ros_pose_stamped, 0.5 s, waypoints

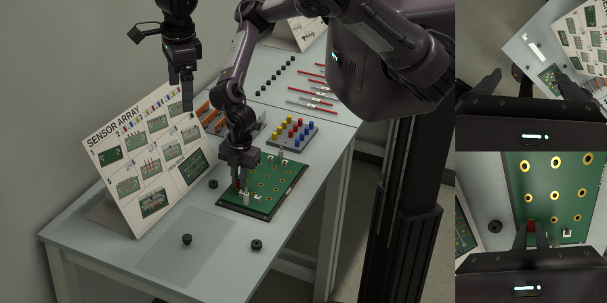R 304 -229 899, 1 -1 -100, -70 71 -1, 15. L 512 -12 1336, 0 0 -100, 0 -100 0, 110. Base. Camera 764 1111 1967, -25 -79 -56, -95 30 0
right_pose: {position: {x: 0.3041, y: -0.2286, z: 0.8986}, orientation: {x: -0.381, y: 0.925, z: -0.004, w: 0.001}}
right_gripper: {position: 0.0145}
left_pose: {position: {x: 0.5117, y: -0.0120, z: 1.3361}, orientation: {x: -1.000, y: 0.000, z: 0.001, w: 0.001}}
left_gripper: {position: 0.1100}
base: {forward: 0.0000, left: 0.0000, turn_left: 0.000}

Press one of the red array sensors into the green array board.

right_pose: {position: {x: 0.3041, y: -0.2301, z: 0.8943}, orientation: {x: -0.382, y: 0.924, z: -0.001, w: -0.001}}
right_gripper: {position: 0.0000}
left_pose: {position: {x: 0.5117, y: -0.0118, z: 1.3361}, orientation: {x: -1.000, y: 0.000, z: 0.000, w: 0.000}}
